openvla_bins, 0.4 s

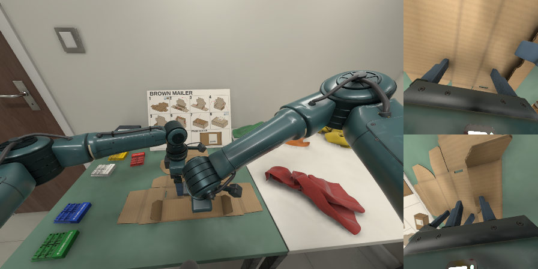R -6 191 433, -3 53 85, 8 84 -53, 38. L -79 172 511, 0 85 52, 9 52 -85, 98. Base. Camera 428, 0 -85 -52

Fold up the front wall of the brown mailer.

129 122 119 128 128 128 93 128 127 127 128 128 128 232 128 128 128
